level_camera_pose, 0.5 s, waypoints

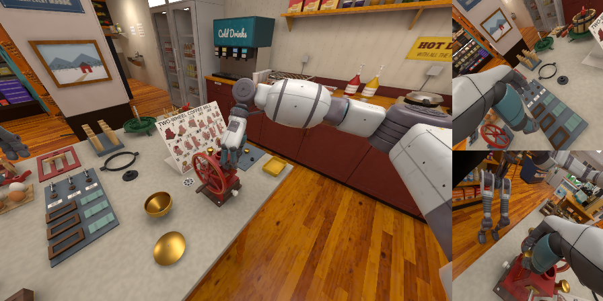R 29 383 428, 1 100 -1, -51 -1 -86, 15, tips 19 37 153, 33 69 154, 8 76 154. L -570 264 290, 0 100 0, 48 0 -88, 83, tips 22 -6 153, 34 -109 155, 9 -109 154. Base. Head -18 37. Camera 600, 0 61 80, 100 0 0
R507596357501600499449499414015t500500500i500500500m500500500 L358566322500600500548500412083t500500500i500500500m500500500 B500500500 E500500

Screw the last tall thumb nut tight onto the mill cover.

R507596357501600499448500414000t507533488i497485494m500482493 Li500499500m500499500
